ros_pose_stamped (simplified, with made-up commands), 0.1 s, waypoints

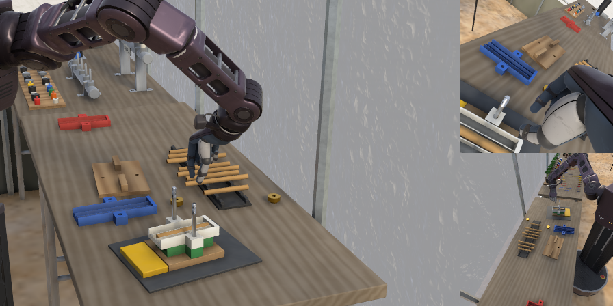R 75 -473 156, -14 14 -98, 72 69 0, 9, tips 13 25 104, 13 55 105, 6 37 62, -9 34 55, -18 33 50. Base. Camera -1125 -852 676, 91 24 -35, 26 -97 2
pose: {position: {x: 0.0753, y: -0.4731, z: 0.1563}, orientation: {x: -0.392, y: -0.915, z: -0.039, w: 0.092}}
gripper: {position: 0.0087}
thumb: {thumb_x: 0.0128, thumb_y: 0.0246, thumb_z: 0.1043}
index: {index_x: 0.0126, index_y: 0.0548, index_z: 0.1050}
middle: {middle_x: 0.0056, middle_y: 0.0369, middle_z: 0.0620}
ring: {ring_x: -0.0086, ring_y: 0.0343, ring_z: 0.0551}
little: {little_x: -0.0177, little_y: 0.0329, little_z: 0.0499}
base: {forward: 0.0000, left: 0.0000, turn_left: 0.000}

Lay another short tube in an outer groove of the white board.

pose: {position: {x: 0.1547, y: -0.4763, z: 0.1567}, orientation: {x: -0.405, y: -0.906, z: -0.053, w: 0.114}}
gripper: {position: 0.0091}
thumb: {thumb_x: 0.0128, thumb_y: 0.0239, thumb_z: 0.1041}
index: {index_x: 0.0126, index_y: 0.0540, index_z: 0.1049}
middle: {middle_x: 0.0055, middle_y: 0.0370, middle_z: 0.0620}
ring: {ring_x: -0.0087, ring_y: 0.0343, ring_z: 0.0552}
little: {little_x: -0.0177, little_y: 0.0324, little_z: 0.0503}
base: {forward: -0.0001, left: 0.0001, turn_left: 0.000}
